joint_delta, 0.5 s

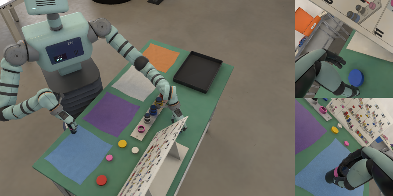R joints 33 39 -29 129 68 -108 67, 430 -129 96, 0 0 -100, 90 43 0, 22, tips 12 21 104, 17 56 105, 3 56 105. L joints 52 35 -11 55 50 -74 34, 677 368 48, -1 0 -100, -99 -15 1, 59, tips 12 -4 105, 18 -75 105, 3 -75 105. Torso joints 256. Base. Camera 1206 -125 1103, -56 33 -76, 50 87 0

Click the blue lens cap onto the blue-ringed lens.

R500500500500501500500485t504527490i500480492m501492497 L509491492452490548465499t500500500i500501500m500500500 B500500500
